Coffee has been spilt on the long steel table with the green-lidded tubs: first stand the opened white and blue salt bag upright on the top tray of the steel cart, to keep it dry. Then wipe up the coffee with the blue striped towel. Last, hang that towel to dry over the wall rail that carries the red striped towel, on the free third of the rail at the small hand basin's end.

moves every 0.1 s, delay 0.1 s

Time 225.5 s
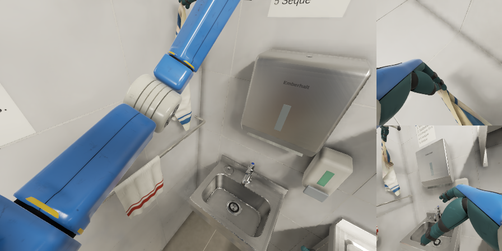C536 R568628273446544572560459569096t515488623i521606624m504606625e586585147 L500493403454566559532574441000t511446620i520457623m504436624e483538323 E514536

L486502523
L488501521
L491500516501500500500
L494500511
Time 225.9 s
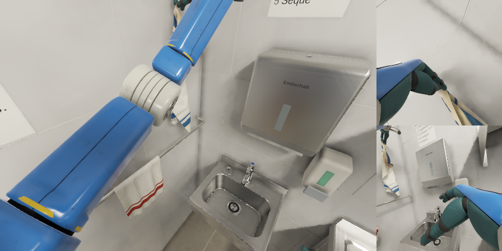C536 R568628273446544572560459569096t515488623i521606624m504606625e586585147 L496494412453567557535574442000t511446620i520457623m504436624e482533322 E514536

L497498505
L498498500
hold
hold
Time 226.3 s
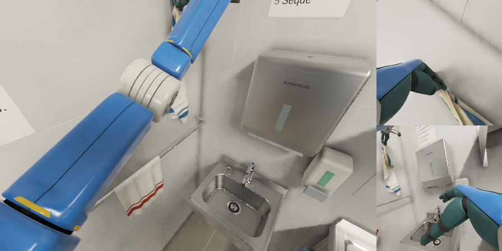C536 R568628273446544572560459569096t515488623i521606624m504606625e586585147 L495494415453567558535574443000t511446620i520457623m504436624e483531322 E514536

hold
hold
L497499499
L497499499
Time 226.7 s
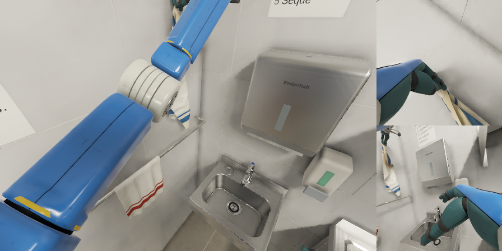C536 R568628273446544572560459569096t515488623i521606624m504606625e586585147 L495494415453567558535574443000t511446620i520457623m504436624e482531322 E514536

hold
hold
hold
hold
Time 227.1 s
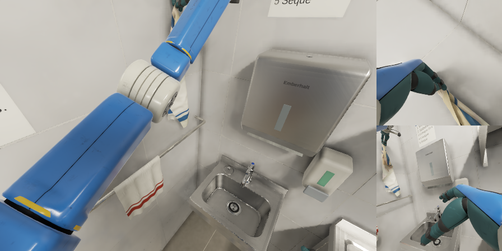C536 R568628273446544572560459569096t515488623i521606624m504606625e586585147 L495494415453567558535574443000t511446620i520457623m504436624e482531322 E514536

hold
hold
hold
hold
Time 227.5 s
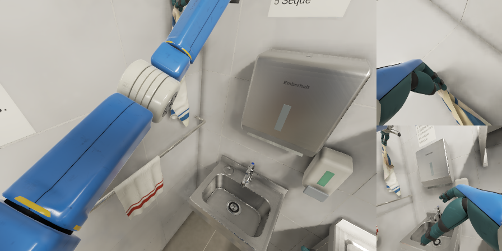C536 R568628273446544572560459569096t515488623i521606624m504606625e586585147 L495494415453567558535574443000t511446620i520457623m504436624e482531322 E514536

hold
hold
hold
hold
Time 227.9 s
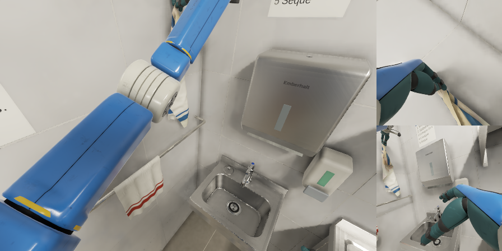C536 R568628273446544572560459569096t515488623i521606624m504606625e586585147 L495494415453567558535574443000t511446620i520457623m504436624e482531322 E514536

hold
hold
hold
hold
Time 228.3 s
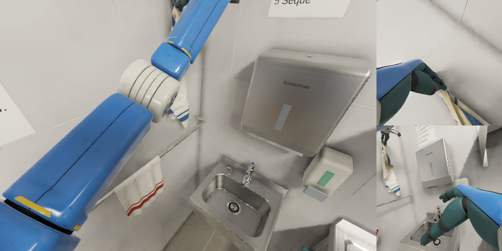C536 R568628273446544572560459569096t515488623i521606624m504606625e586585147 L495494415453567558535574443000t511446620i520457623m504436624e482531322 E514536

hold
hold
hold
hold
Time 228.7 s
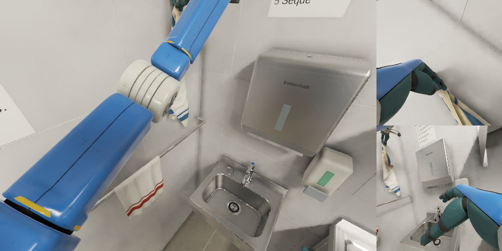C536 R568628273446544572560459569096t515488623i521606624m504606625e586585147 L495494415453567558535574443000t511446620i520457623m504436624e482531322 E514536

hold
hold
hold
hold
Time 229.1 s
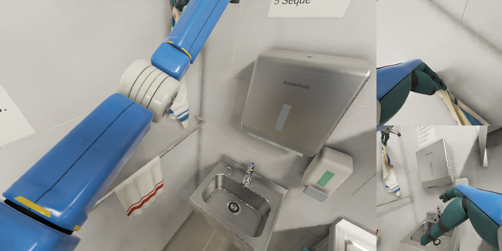C536 R568628273446544572560459569096t515488623i521606624m504606625e586585147 L495494415453567558535574443000t511446620i520457623m504436624e482531322 E514536

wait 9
L497499499
L497503499
L498509498
L498514498
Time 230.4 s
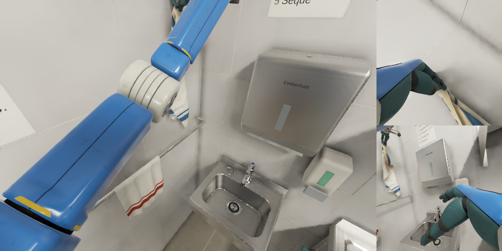C536 R568628273446544572560459569096t515488623i521606624m504606625e586585147 L494495415453567558535574443000t511446620i520457623m504436624e482532322 E514536

L498519499
L498524499
L498528499
L498531499
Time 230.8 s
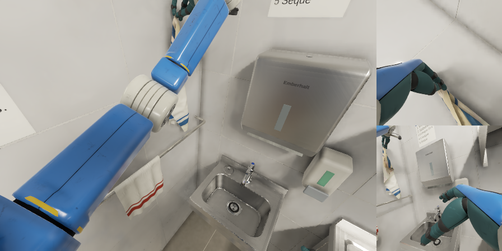C536 R568628273446544572560459569096t515488623i521606624m504606625e586585147 L495503415453566558535574443000t511446620i520457623m504436624e480541325 E514536

L498533499499500499500
L498534498499501499500
L498534498498503500500
L498534498498503500500
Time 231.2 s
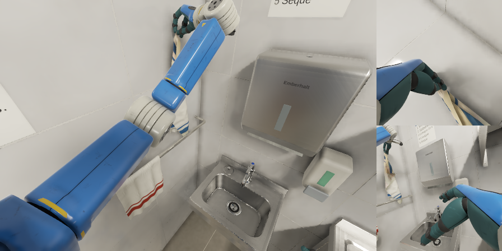C536 R568628273446544572560459569096t515488623i521606624m504606625e586585147 L495516415454567558535574442000t511446620i520457623m504436624e478553326 E514536

L498535499498504500500
L498534499498503500500e489528499
L498534499498504500500e486525500
L498533499498503500500e484523499
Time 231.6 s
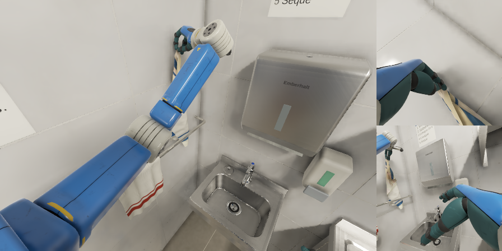C536 R568628273446544572560459569096t515488623i521606624m504606625e586585147 L495531415456569558531572438000t511446620i520457623m504436624e475566326 E514536

L498534498498503500500e487523498
L499535498498503500500
L500534498
L501533498499501499500
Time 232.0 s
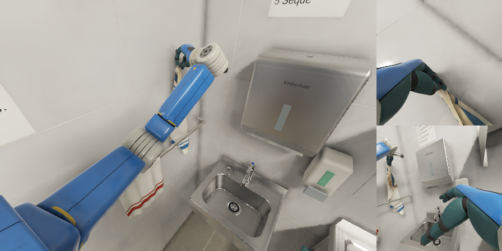C536 R568628273446544572560459569096t515488623i521606624m504606625e586585147 L495545415459570558528571435000t511446620i520457623m504436624e469576325 E514536

L501532497
L501529497
L500525497
L499520497
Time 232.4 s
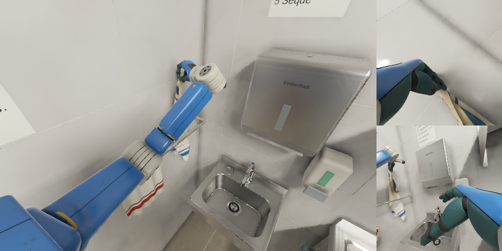C536 R568628273446544572560459569096t515488623i521606624m504606625e586585147 L496558415460571558528570434000t511446620i520457623m504436624e468585323 E514536

L499516498
L499509498
hold
hold
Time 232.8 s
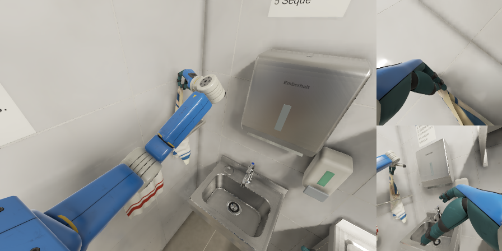C536 R568628273446544572560459569096t515488623i521606624m504606625e586585147 L497565414460571558528570434000t511446620i520457623m504436624e467589321 E514536

L498498499
hold
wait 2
L504500494500501501500
L511502488500502501500e497501500
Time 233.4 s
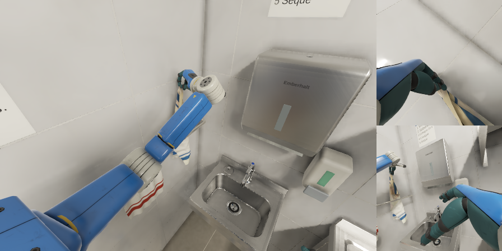C536 R568628273446544572560459569096t515488623i521606624m504606625e586585147 L497566414460571558528570434000t511446620i520457623m504436624e467589321 E514536

L518504482500503501500e496501500
L522505478500503501500e501503498
L526507475500504501500e508508494
L530509472499505501500e511510492
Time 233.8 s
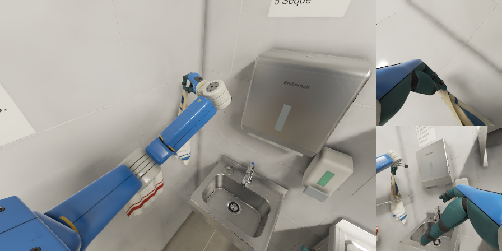C536 R568628273446544572560459569096t515488623i521606624m504606625e587585147 L503567408461570560524570433000t511446620i520457623m504436624e467590320 E514536

L531511471499505502500
L530513472499505502500
L528517472499505501500
L526519474498505500500
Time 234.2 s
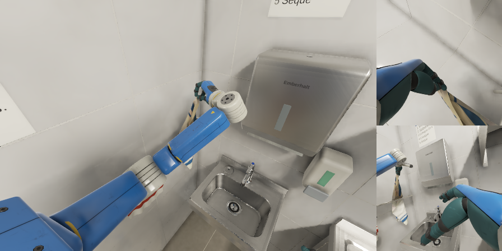C536 R568628273446544572560459569096t515488623i521606624m504606625e586585147 L516572398463570562518570431000t511446620i520457623m504436624e471594317 E514536

L525522475497505500500
L523525476496505501500
L521527477497505501500
L520530478497506501500
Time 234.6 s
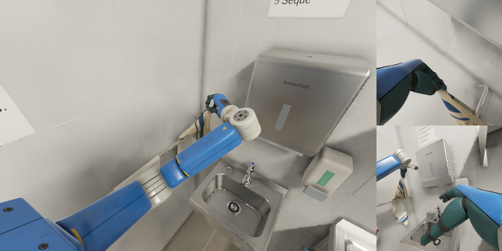C536 R568628273446544572560459569096t515488623i521606624m504606625e586585147 L527582388467572562512568428000t511446620i520457623m504436624e475600312 E514536

L518533480497506500500e501514487
L516535481496505500500
L513536483496505501500
L511538485496505501500
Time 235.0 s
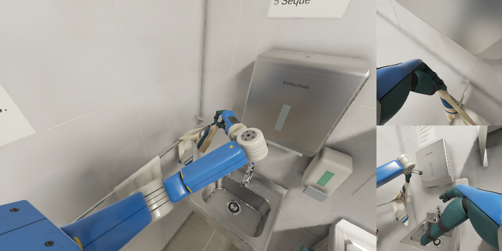C536 R568628273446544572560459569096t515488623i521606624m504606625e586585147 L535595380471574561506565424000t511446620i520457623m504436624e476606306 E514536

L509539488497505501500
L507540489497505500500
L505541492496504500500
L502541495495503500500e495510491
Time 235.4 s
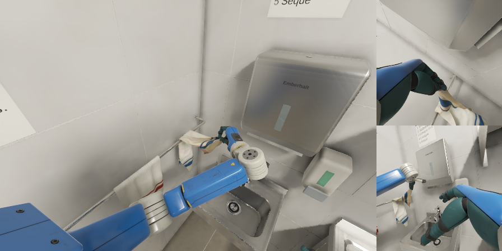C536 R568628273446544572560459569096t515488623i521606624m504606625e586585147 L540612375474576559500561421000t511446620i520458623m504436624e475612301 E514536

L499542497495503500500e494509493
L496542500495502500500e493509493
L494542502495502500500e494508493
L492542504495502500500e493507494
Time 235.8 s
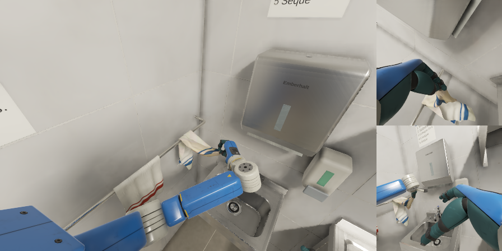C536 R568628273446544572560459569096t515488623i521606624m504606625e586585147 L540629374476580555496556417000t511446620i520458623m504436624e472616297 E514536

L489540506495502500500
L486539509495502500500
L483537512496502500500
L481537514496502501500
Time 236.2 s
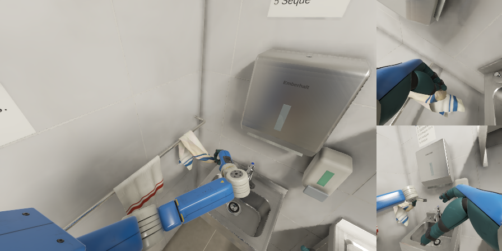C536 R568628273446544572560459569096t515488623i521606624m504606625e586585147 L537646376477583550494550414000t511446620i520458622m504436624e470618295 E514536

L479535515496502501500
L478532517496502500500
L476529518497501500500
L475527519497501501500
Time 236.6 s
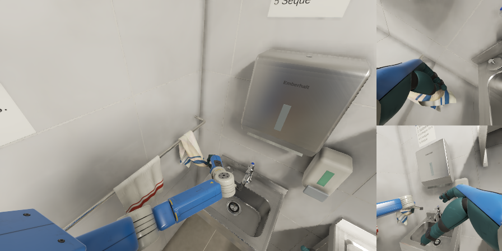C536 R568628273446544572560459569096t515488623i521606624m504606625e586585147 L530661383477586546491545411000t511445620i520458622m504436624e466619295 E514536

L477522517498501501500
L479517516498501500500
L483512512499500500500
L487508509499500500500
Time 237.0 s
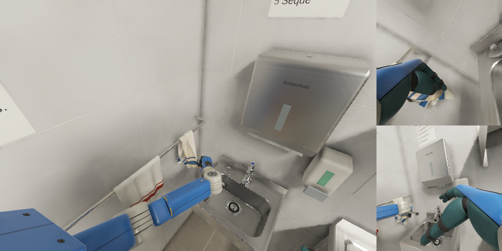C536 R568628273446544572560459569096t515488623i521606624m504606625e586585147 L521671390476587543490542410000t511445620i520458622m504436624e464618297 E514536

L493504504
hold
hold
hold
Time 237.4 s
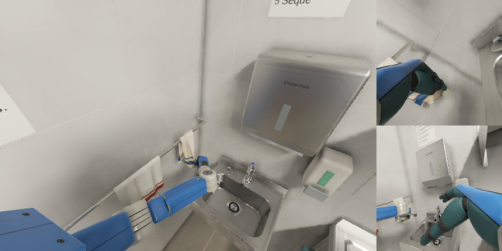C536 R568628273446544572560459569096t515488623i521606624m504606625e586585147 L518673392476587542490541409000t511445620i520458622m504436624e463618298 E514536

hold
hold
L500498499
hold
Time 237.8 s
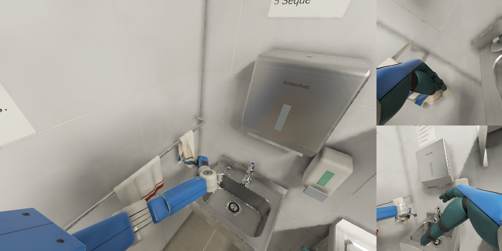C536 R568628273446544572560459569096t515488623i521606624m504606625e586585147 L518673392476587542490541409000t511445620i520458622m504436624e463618298 E514536

hold
hold
hold
hold
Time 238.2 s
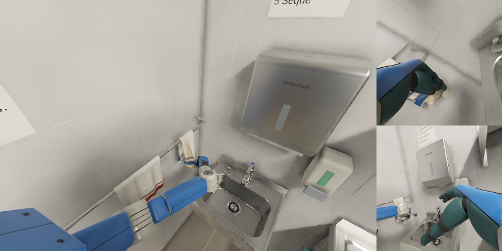C536 R568628273446544572560459569096t515488623i521606624m504606625e586585147 L518673392476587542490541409000t511445620i520458622m504436624e463618298 E514536

hold
hold
hold
hold
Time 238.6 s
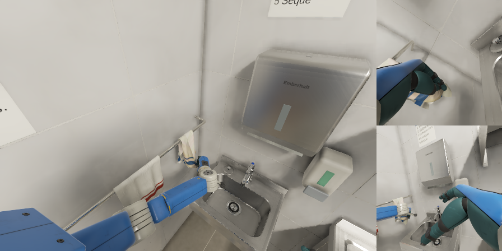C536 R568628273446544572560459569096t515488623i521606624m504606625e586585147 L518673392476587542490541409000t511445620i520458622m504436624e463618298 E514536

hold
hold
hold
hold
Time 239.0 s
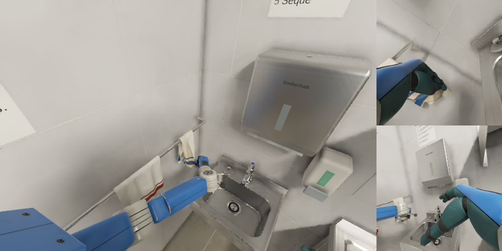C536 R568628273446544572560459569096t515488623i521606624m504606625e586585147 L518673392476587542490541409000t511445620i520458622m504436624e463618298 E514536

L497504501
L495509502
L494512502
L494511502
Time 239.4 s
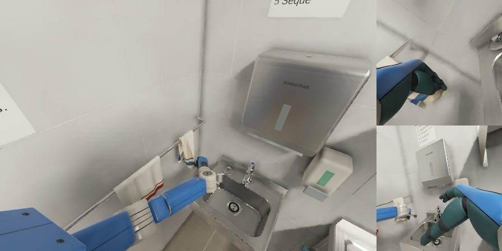C536 R568628273446544572560459569096t515488623i521606624m504606625e586585147 L517676393476587542490541409000t511445620i520458622m504436624e464617299 E514536

L494511502
L494511502
L494512502
L494510502
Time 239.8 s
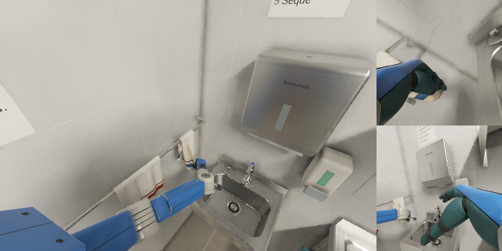C536 R568628273446544572560459569096t515488623i521606624m504606625e586585147 L515681394476587542490541409000t511445620i520458622m504436624e466617299 E514536

L495506501
hold
hold
hold
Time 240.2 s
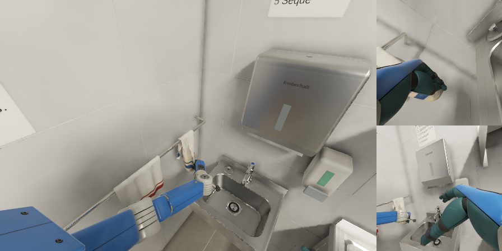C536 R568628273446544572560459569096t515488623i521606624m504606625e586585147 L514683395476587542490541409000t511445620i520458622m504436624e467616299 E514536

hold
hold
hold
hold
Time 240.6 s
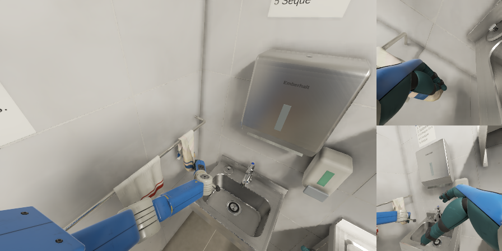C536 R568628273446544572560459569096t515488623i521606624m504606625e586585147 L514683395476587542490541409000t511445620i520458622m504436624e467616299 E514536

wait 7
Lt508480488i498514492
Lt506490495i499505497m501504499
Lt505514503i501483504m501496501
Lt503530505i502469504m500490501
Lt504530505i501471503m500490501
Lt505528503
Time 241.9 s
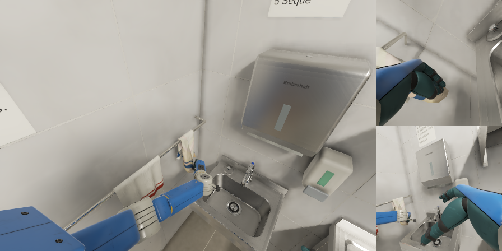C536 R568628273446544572560459569096t515488623i521606624m504606625e586585147 L514683395476587542490541409013t513462623i521438626m504429625e467616299 E514536

Lt502514500i500492499
hold
Lt500502500
hold
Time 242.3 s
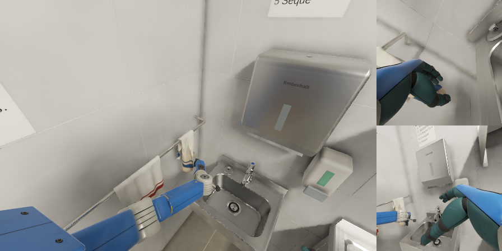C536 R568628273446544572560459569096t515488623i521606624m504606625e586585147 L514683395476587542490541409041t515481624i521425625m504425625e467616299 E514536

hold
hold
hold
hold
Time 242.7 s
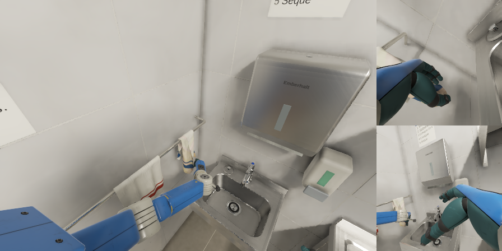C536 R568628273446544572560459569096t515488623i521606624m504606625e586585147 L514683395476587542490541409042t515481624i521425625m504425625e467616299 E514536

hold
hold
hold
hold
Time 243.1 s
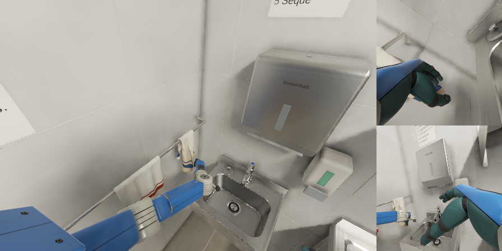C536 R568628273446544572560459569096t515488623i521606624m504606625e586585147 L514683395476587542490541409042t515481624i521425625m504425625e467616299 E514536

hold
hold
hold
hold
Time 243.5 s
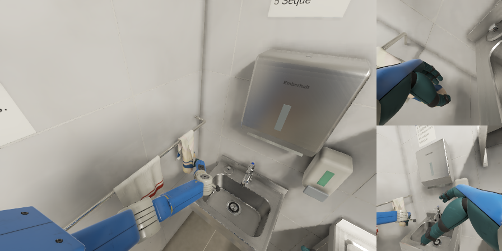C536 R568628273446544572560459569096t515488623i521606624m504606625e586585147 L514683395476587542490541409042t515481624i521425625m504425625e467616299 E514536

hold
hold
hold
hold
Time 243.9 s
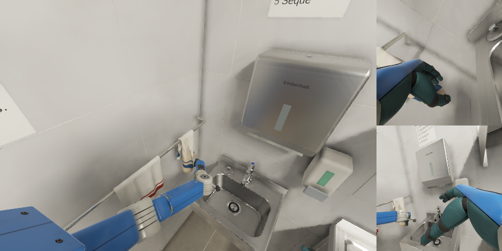C536 R568628273446544572560459569096t515488623i521606624m504606625e586585147 L514683395476587542490541409042t515481624i521425625m504425625e467616299 E514536

hold
hold
L505490494
L511480487e491505497
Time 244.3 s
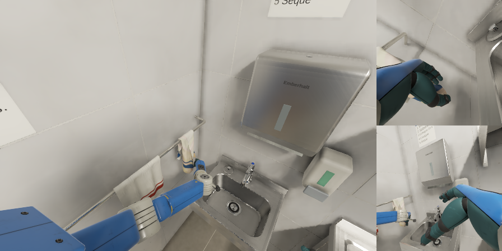C536 R568628273446544572560459569096t515488623i521606624m504606625e586585147 L514683395476587542490541409042t515481624i521425625m504425625e467616299 E514536

L516471479
L516469473
L515470468501503499500
L512474464502505498500
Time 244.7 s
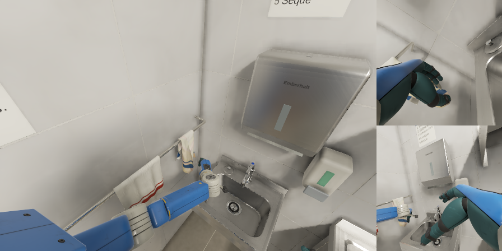C536 R568628273446544572560459569096t515488623i521606624m504606625e586585147 L521673386477587543489541410042t515481624i521425625m504425625e463619296 E514536

L509477461502506497500
L509479459502505497500
L508480459503505497500e482511483
L508480458503506497500
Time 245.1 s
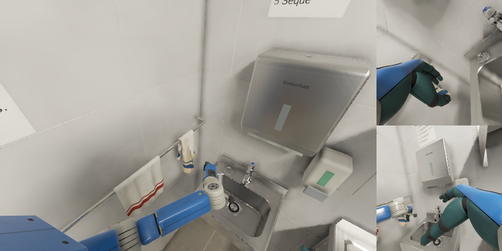C536 R568628273446544572560459569096t515488623i521606624m504606625e587585147 L526664371483587547484544412042t515481624i521425625m504425625e455625289 E514536

L508480458502506497500
L508481460502506497500
L507484467502504498500
L505488473502503499500
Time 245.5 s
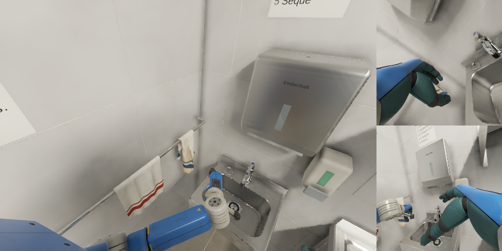C536 R568628273446544572560459569096t515488623i521606624m504606625e587585147 L530657355491586551479548415042t515481624i521425625m504425625e449629282 E514536

L502492485501502499500
hold
hold
hold
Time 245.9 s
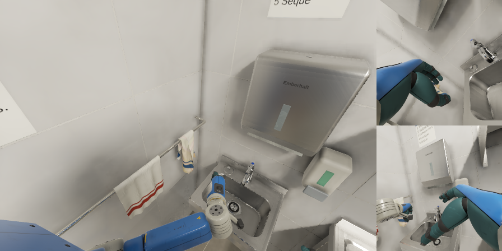C536 R568628273446544572560459569096t515488623i521606624m504606625e586585148 L531654350493585552477549416042t515481624i521425625m504425625e447631279 E514536

hold
hold
hold
L498499500
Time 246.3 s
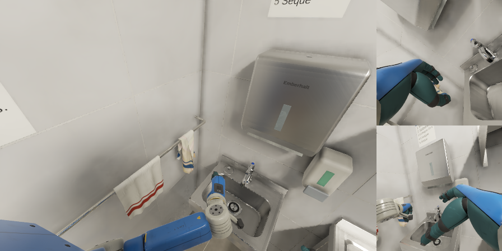C536 R568628273446544572560459569096t515488623i521606624m504606625e586585147 L531654350493585552477549416042t515481624i521425625m504425625e448631279 E514536

hold
hold
hold
hold
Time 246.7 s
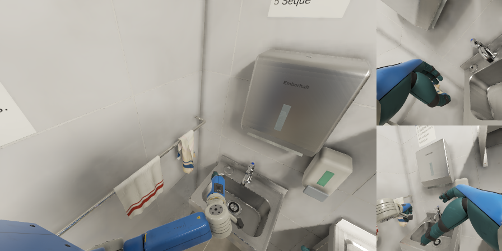C536 R568628273446544572560459569096t515488623i521606624m504606625e586585147 L531654350493585552477549416042t515481624i521425625m504425625e447631279 E514536

done
